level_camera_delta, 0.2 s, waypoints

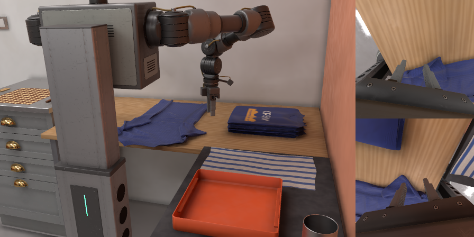R 132 498 1508, -1 100 0, 19 0 -98, 44. L -378 496 1689, 0 100 -1, 73 1 68, 44. Base. Camera 628, -1 33 94, 100 4 0

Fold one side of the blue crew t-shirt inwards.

R509499507500506499500 L496500514501494500500 B500500500
